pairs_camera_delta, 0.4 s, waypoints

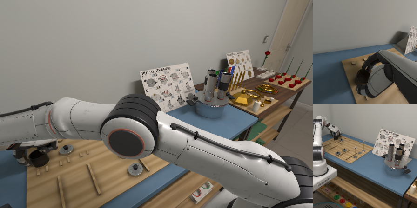R -499 211 638, -27 80 54, 25 -48 84, 61, tips 21 25 176, 34 107 178, 8 107 178, -14 57 93, -30 55 85. Base. Camera 571, 2 -86 -50

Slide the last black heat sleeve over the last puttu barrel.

position x=+0 y=+0 z=+0 rotation rx=+0.0 ry=-0.1 rz=+0.1 grip=-21 thumb thumb_x=+0 thumb_y=+9 thumb_z=+0 index index_x=-1 index_y=-5 index_z=+0 middle middle_x=+0 middle_y=-5 middle_z=+0 ring ring_x=+0 ring_y=+0 ring_z=-3 little little_x=+1 little_y=+0 little_z=-2 | base forward=+0 left=+0 turn_left=+0.0
